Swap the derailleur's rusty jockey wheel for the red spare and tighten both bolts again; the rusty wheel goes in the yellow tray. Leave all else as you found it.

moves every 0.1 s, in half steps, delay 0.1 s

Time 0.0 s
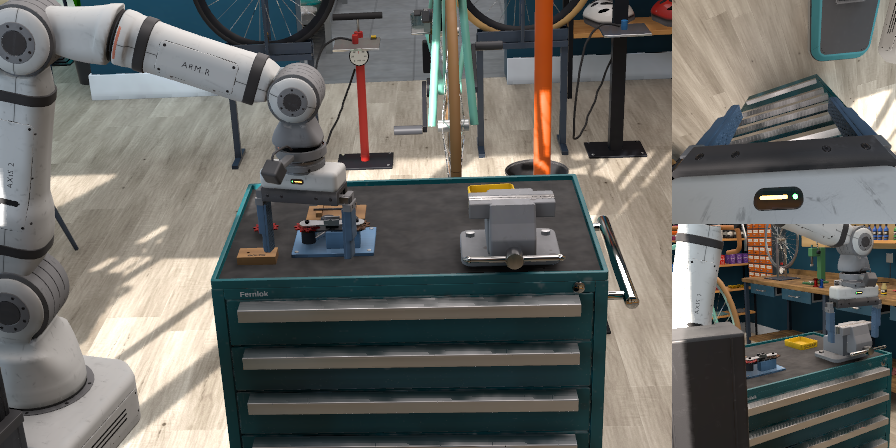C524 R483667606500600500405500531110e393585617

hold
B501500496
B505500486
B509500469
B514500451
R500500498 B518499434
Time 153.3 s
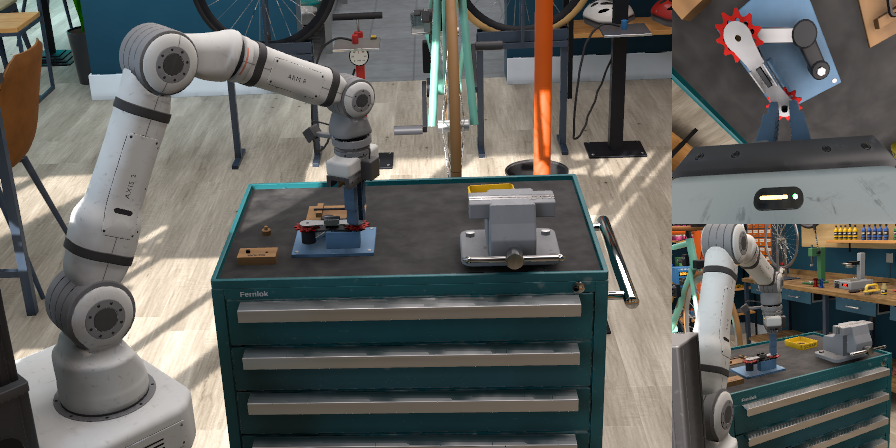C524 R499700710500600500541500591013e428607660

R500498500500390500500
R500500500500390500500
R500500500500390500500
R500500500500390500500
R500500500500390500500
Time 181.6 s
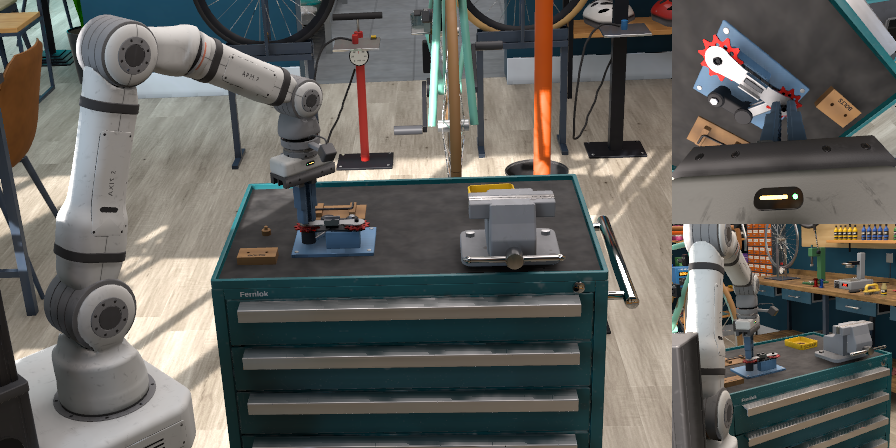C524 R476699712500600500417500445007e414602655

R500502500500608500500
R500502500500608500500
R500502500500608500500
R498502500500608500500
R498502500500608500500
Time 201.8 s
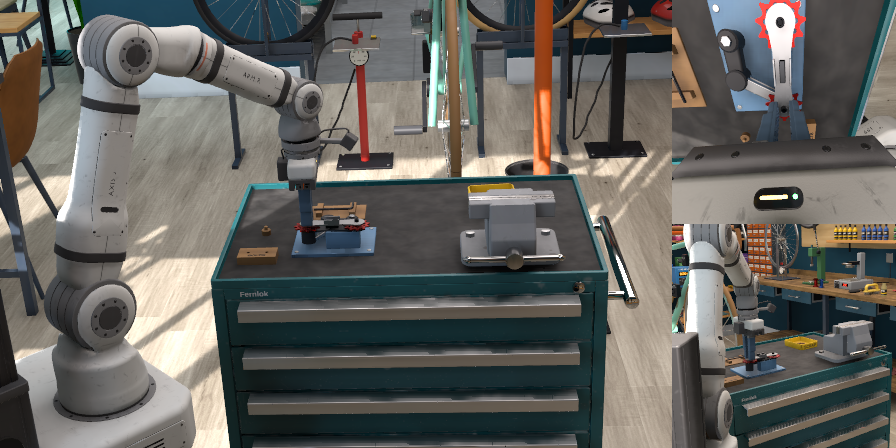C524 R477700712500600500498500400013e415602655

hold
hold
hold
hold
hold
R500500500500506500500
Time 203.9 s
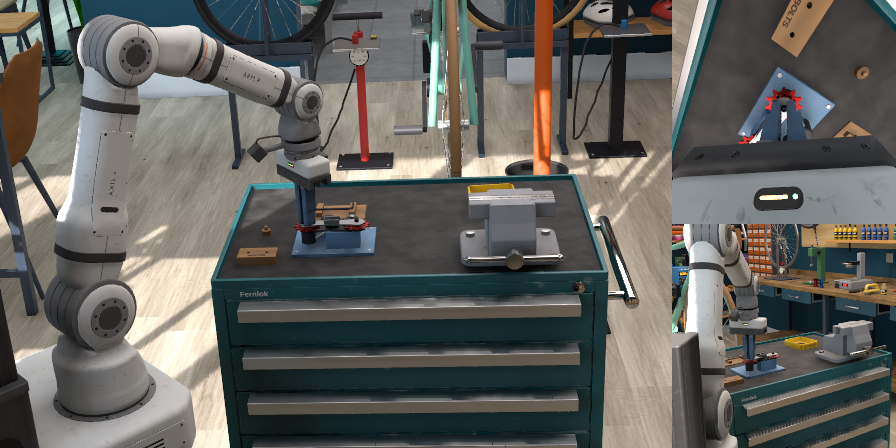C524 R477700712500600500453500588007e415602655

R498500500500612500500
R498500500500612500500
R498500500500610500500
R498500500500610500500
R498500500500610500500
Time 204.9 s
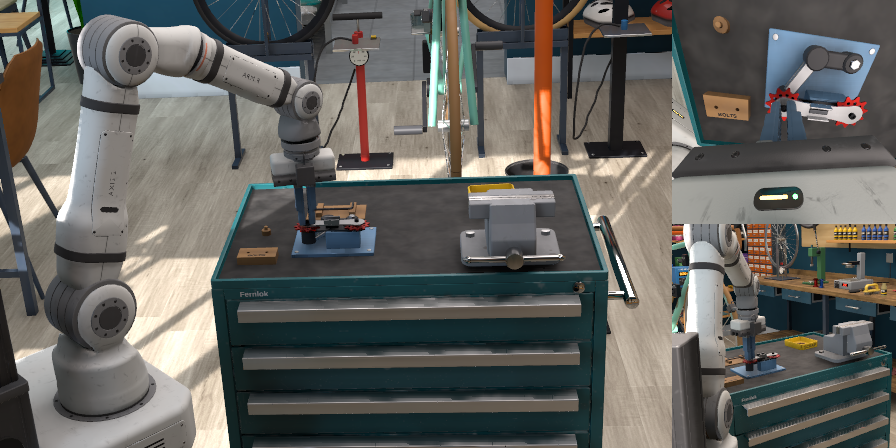C524 R477700712500600500600500504007e414602655

R500500500500602500500
R500500500500566500500
R500500500500526500500
hold
hold
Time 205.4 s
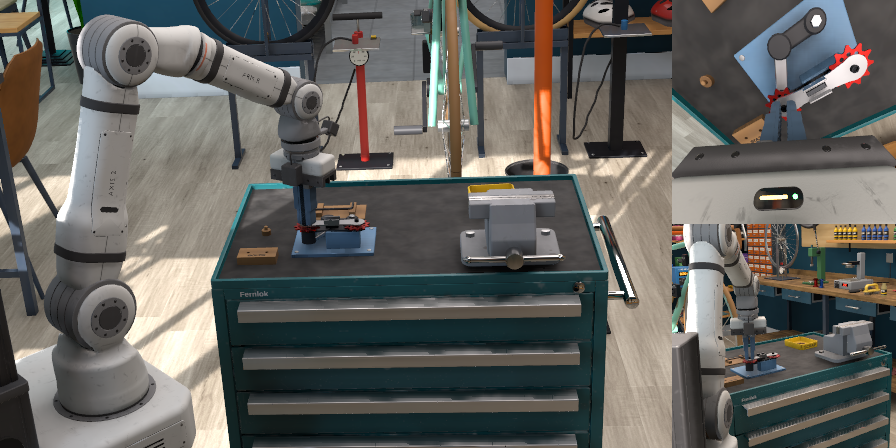C524 R476700712500600500585500448007e414602655

R500500500500500500510
R500500500500500500506
hold
hold
R500500500500492500500
R500500500500456500500
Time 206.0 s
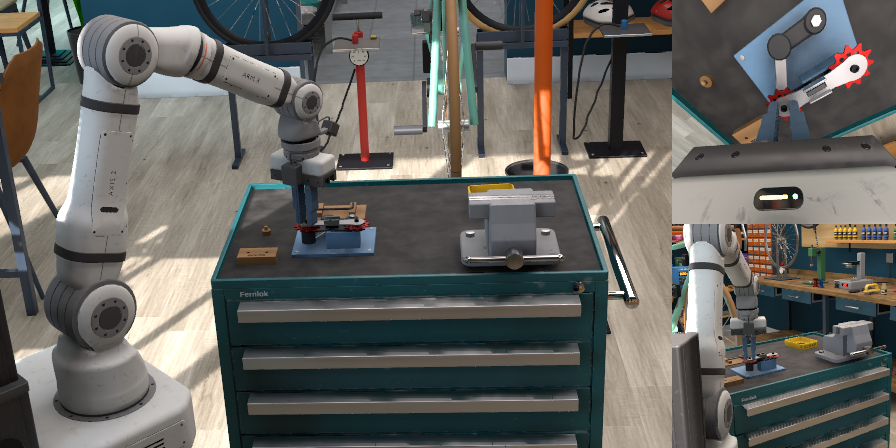C524 R476700712500600500585500448013e414602655

R500500500500416500500
R500500500500394500500
R500500500500390500500
R500500500500390500500
R500500500500390500500
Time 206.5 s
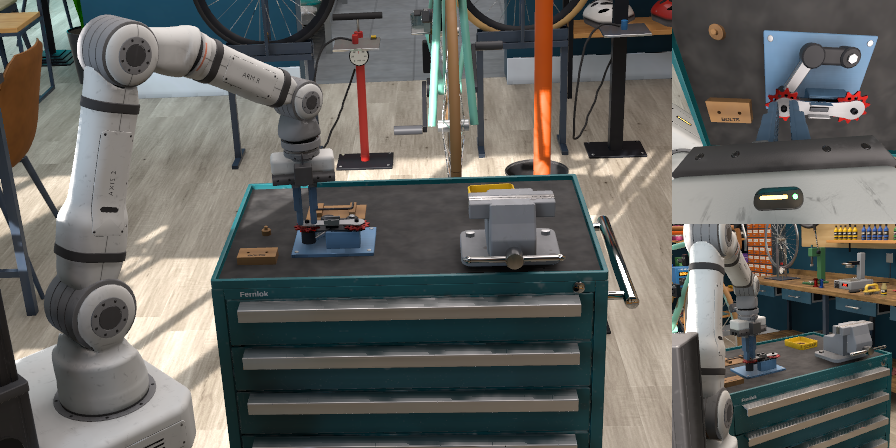C524 R477700712500600500599500516013e414602655

R500500500500388500500
R500500500500388500500
R500500500500390500500
R500500500500390500500
R500500500500390500500
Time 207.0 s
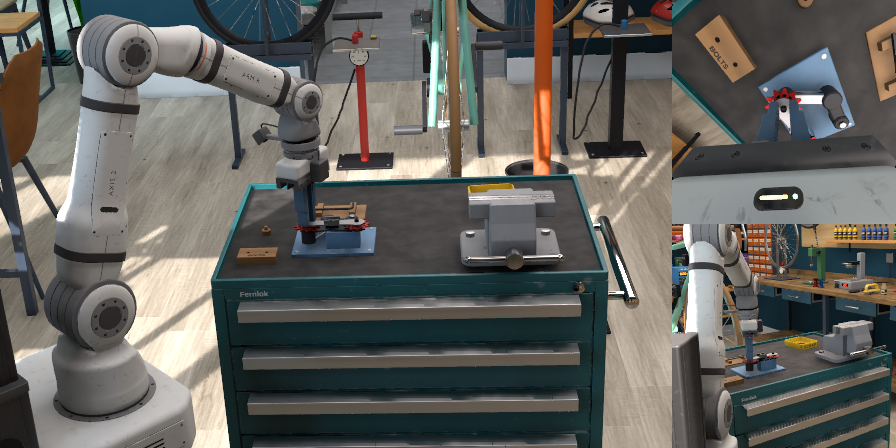C524 R476700712500600500539500592013e414602655

R500500500500390500500
R500500500500390500500
R500500500500390500500
R500500500500390500500
R500500500500390498500
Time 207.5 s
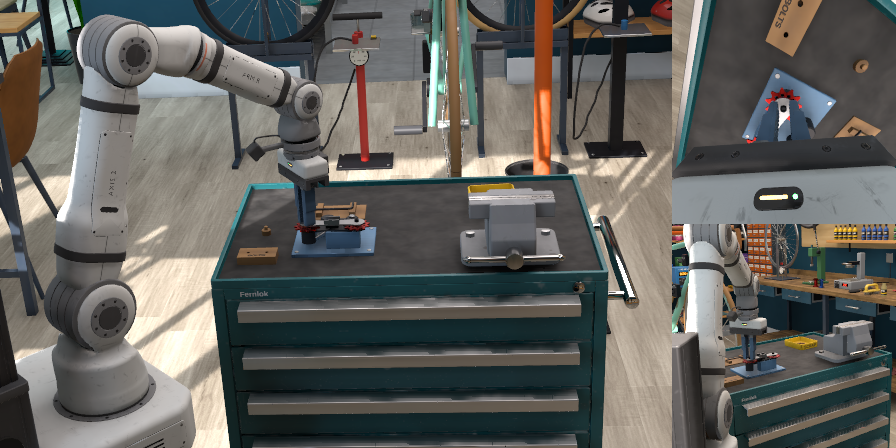C524 R476700712500600500443499582013e414602655

R500500500500390498500
R500500500500388500500
R500500500498388500500
R500500498498390500500
R500500500500390500500
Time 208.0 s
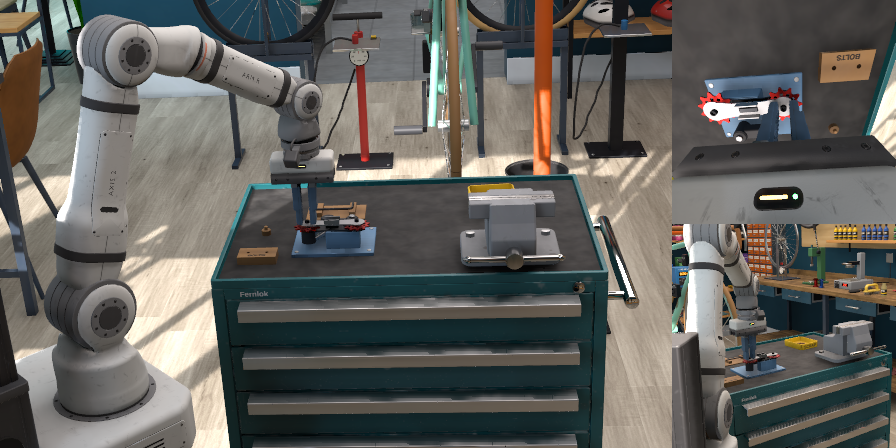C524 R476700712500600500400500496013e414602655

R500500500500390500500
R500500500500390500500
R500500500500390500500
R500500498500390500500
R500500498500396500500
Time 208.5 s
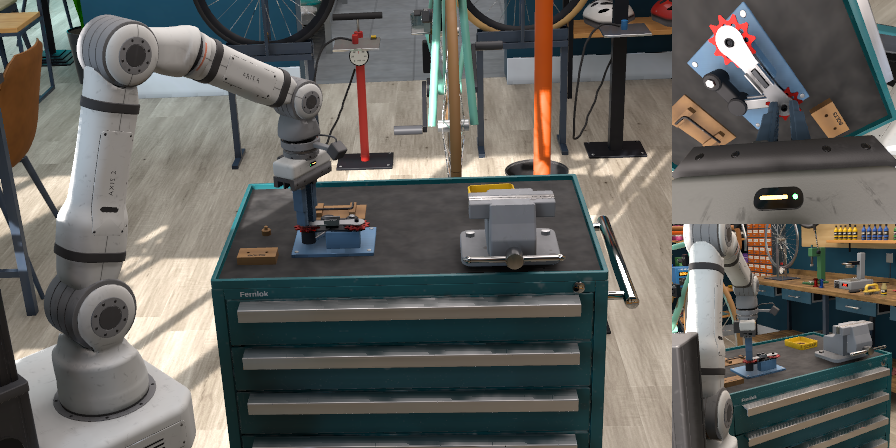C524 R476700712500600500442500419013e414602655

R500500500500434500500
R500500500500476500500
R500500500500496500500
hold
hold
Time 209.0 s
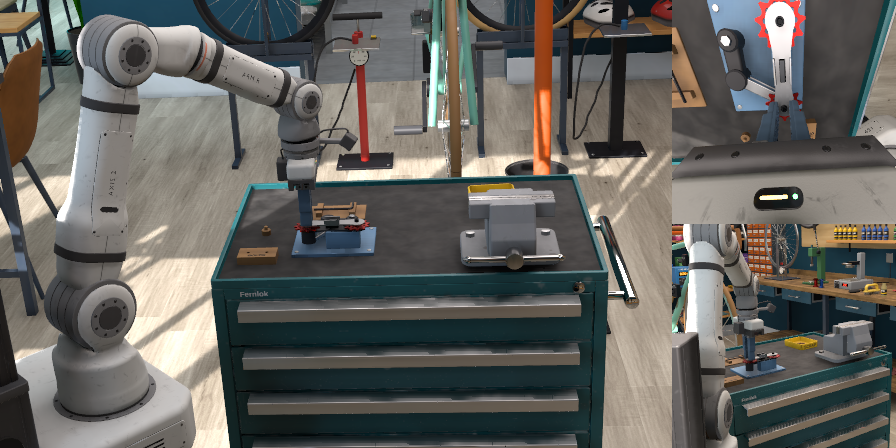C524 R476700712500600500497500400013e414602655

R500500500500500500487
hold
hold
hold
R500500500500508500500
R500500500500542500500
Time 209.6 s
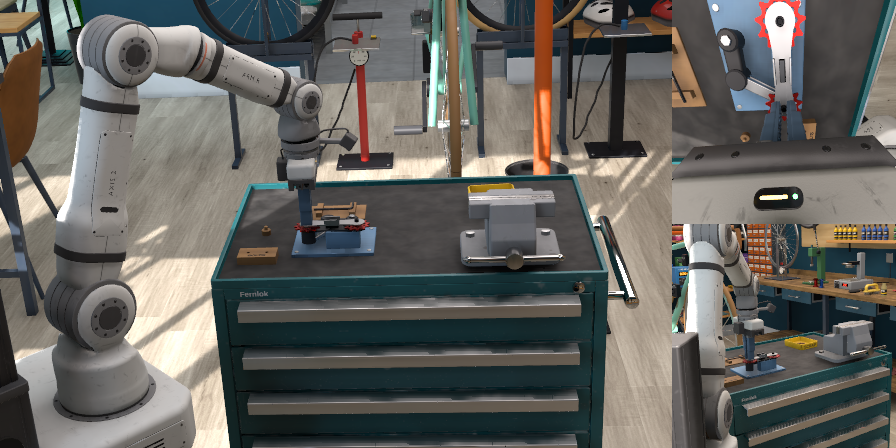C524 R476700712500600500498500400007e414602655

R500500500500578500500
R500500500500596500500
R500500500500600500500
R500500500500602500500
R500500500500602500500
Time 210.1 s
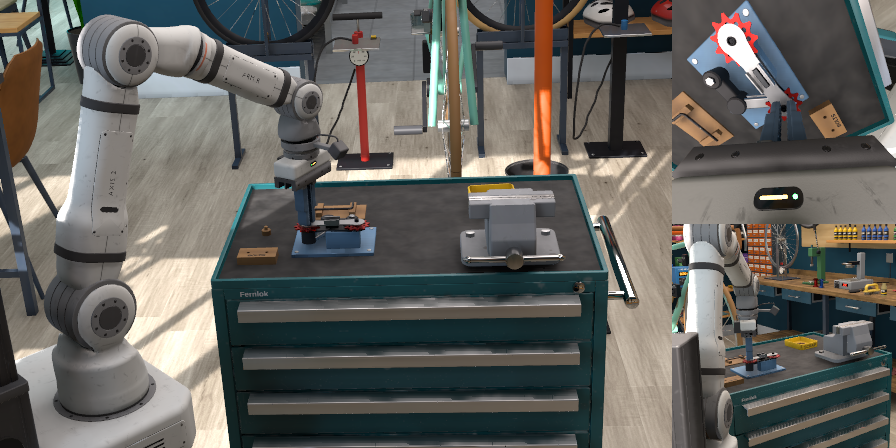C524 R476700712500600500437500422007e414602655

R500500500500600500500
R500500500500600500500
R500500500500602500500
R500500500500602500500
R500500500500600500500
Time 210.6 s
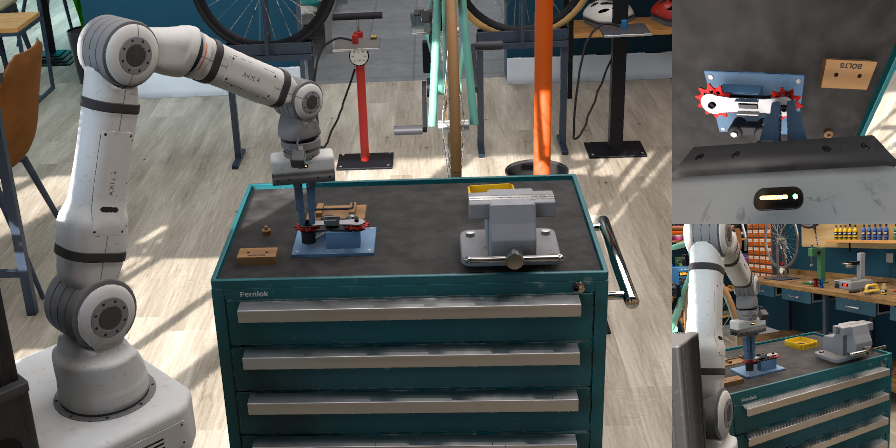C524 R477700712500600500400500503007e414602655

R500500500500600500500
R500500500500602500500
R500500500500602500500
R500500500500600500500
R500500500500600500500
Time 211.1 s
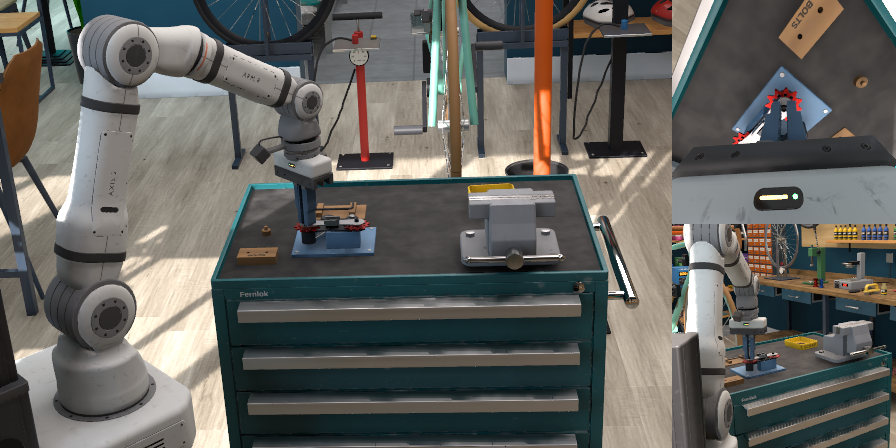C524 R477700712500600500442500581007e415602655

R498500500500602500500
R498500500500602500500
R498500500500600500500
R498500500500600500500
R498500500500602500500
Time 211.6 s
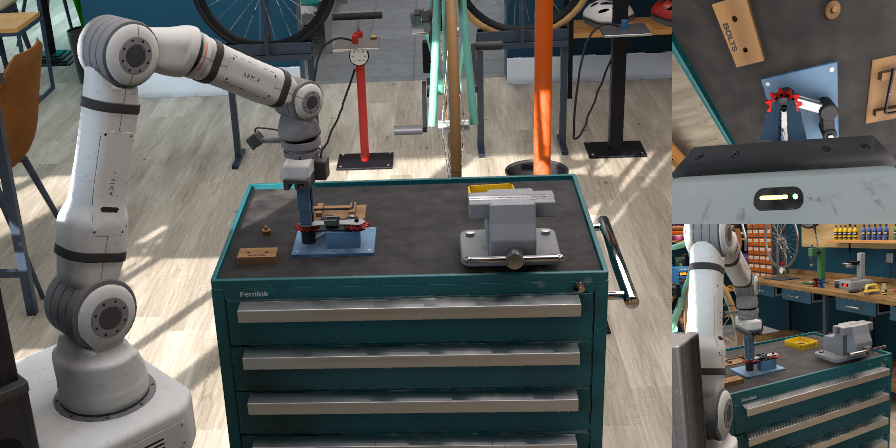C524 R477700712500600500529500596007e414602655

R498500500500596500500
R500500500500560500500
R500500500500522500500
hold
hold
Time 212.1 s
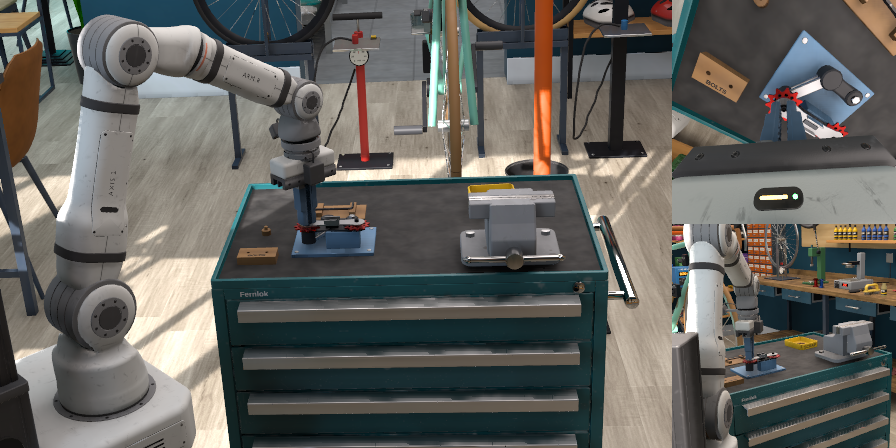C524 R477700712500600500580500560007e414602655

R500500500500500500510
R500500500500500500506
hold
hold
R500498500
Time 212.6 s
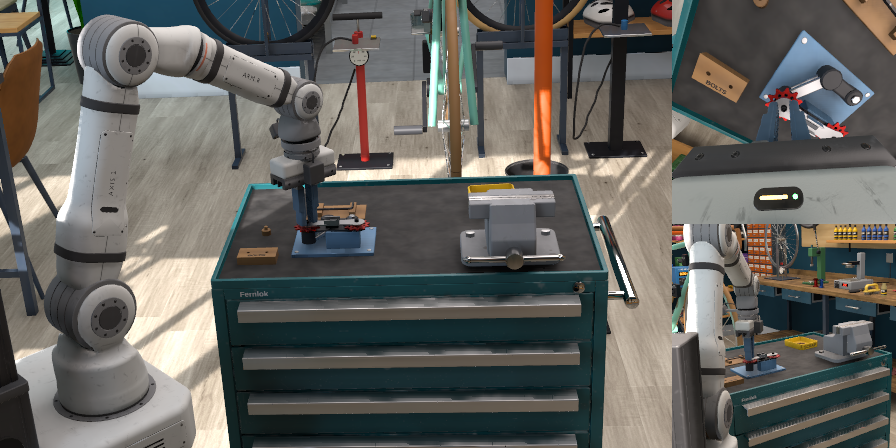C524 R477700712500600500581500559013e414602655

R500480502502492500500
R503462506502480500500
R505466511506454499500
R510484519512426499500
R513496521514412496500
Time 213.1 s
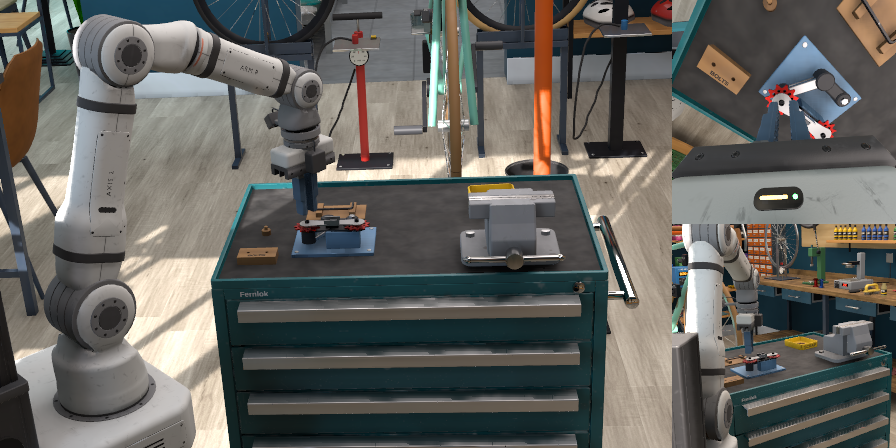C524 R477695713500600502569498572013e413601654

R513498521513408494500
R513498523513406490500
R513498523515406488500
R511498523514406486500
R513498523514406482500
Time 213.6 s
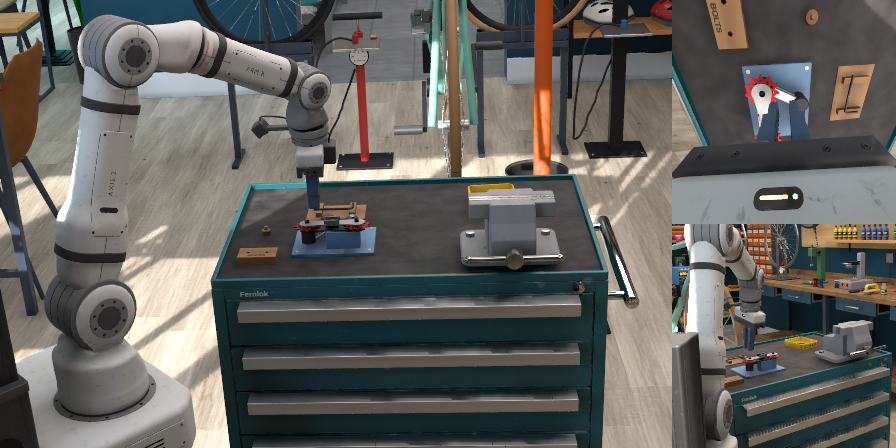C524 R480694719499599515493485599013e415602654

R513498523514406480500
R513498523513408478500
R511498523513408476500
R511496523513408474500
R513496523510410470500
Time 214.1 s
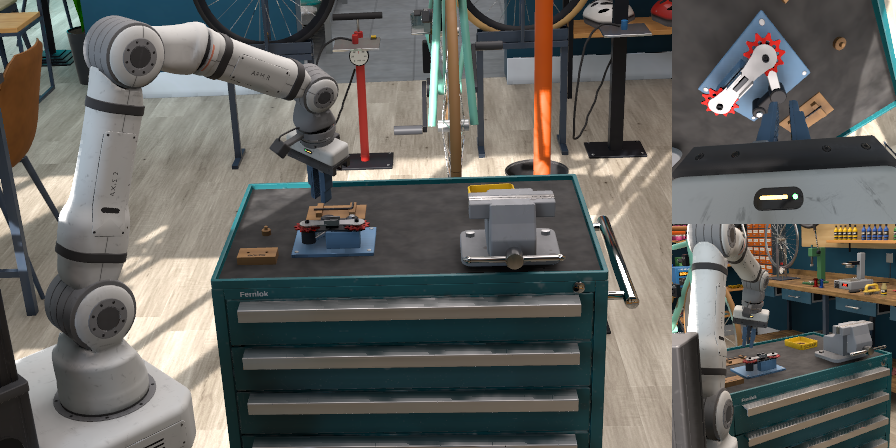C524 R484693725500596527419484557013e417602655

R513498523512410468500
R511498523512410466500
R513498521512412464500
R513496521509412463500
R513498523509412461500
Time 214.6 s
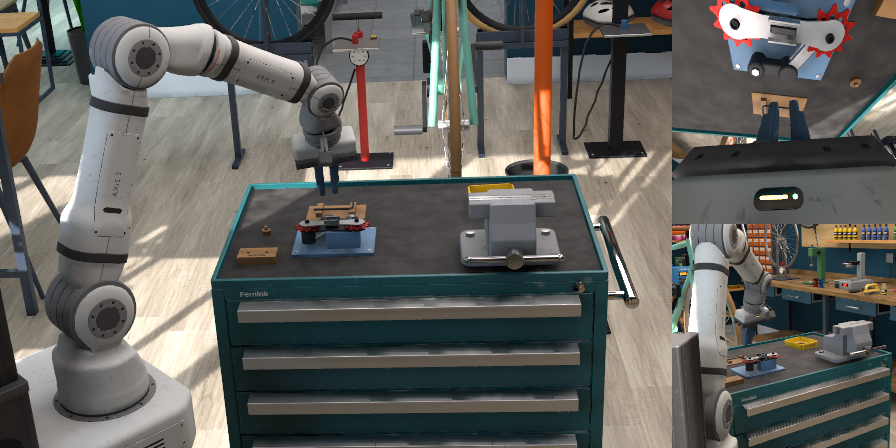C524 R487693731501593537403510479013e419603656

R513498523509414459500
R511500523509416457500
R512506529508416455500
R512516533507420457500
R511536539506436465500
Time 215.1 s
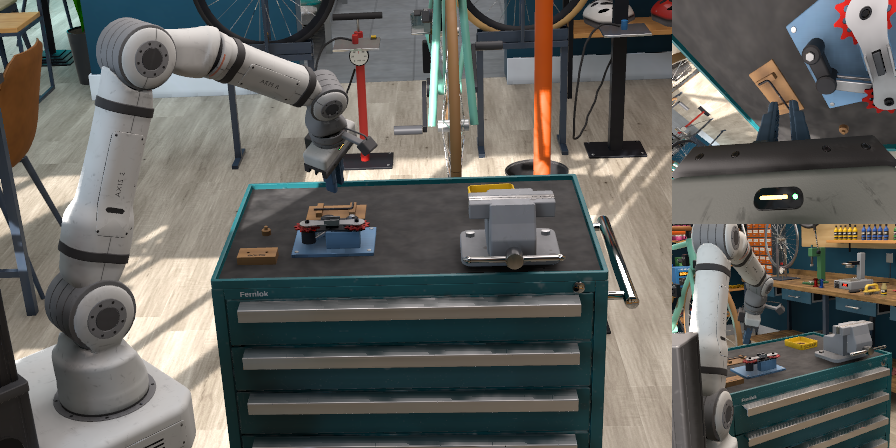C524 R490693738503589546455542421013e421604658

R509548539505456473500
R504546532502478486500
R502530520
R501516510
hold
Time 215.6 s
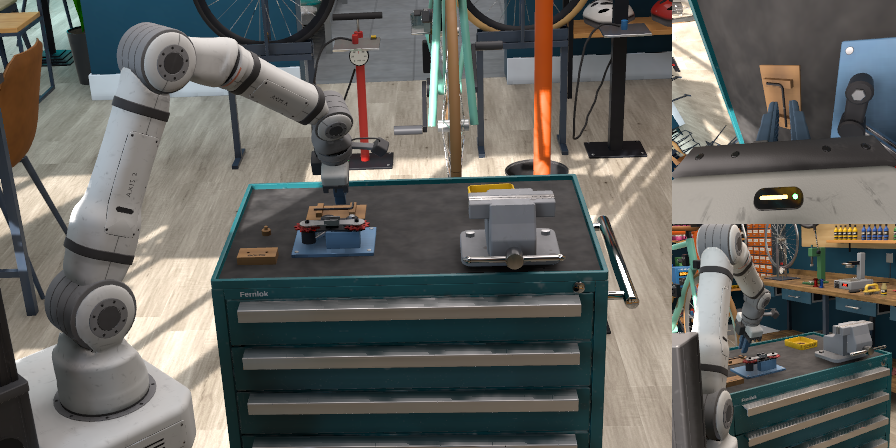C524 R492703746504587550493550414013e427608664

hold
hold
R500500500
R500502502500500500497
R499512508
R500524514
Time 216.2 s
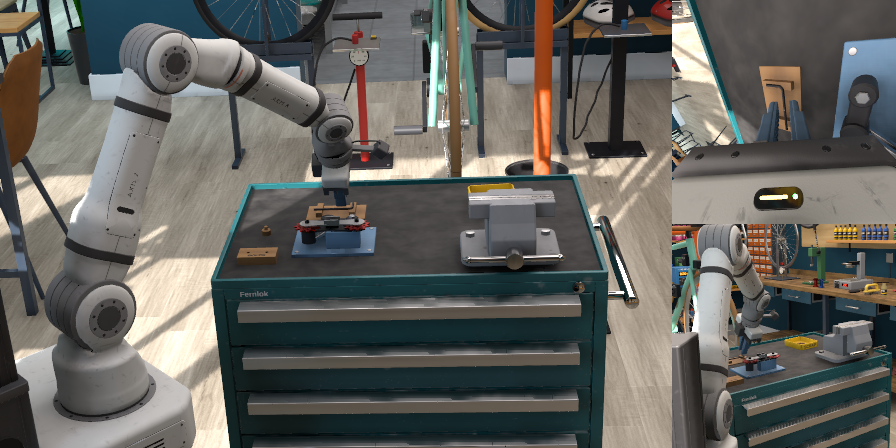C524 R492704747504587550493550414013e428608665

R500528516
R502526516
R501520512
R501514508
R499508504
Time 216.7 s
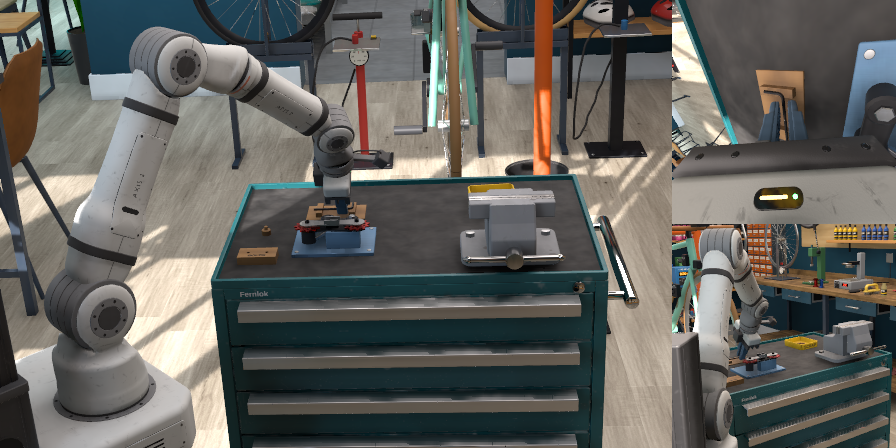C524 R492710751504587550493550414010e431611669

hold
hold
R500500500500500500490
hold
hold
hold
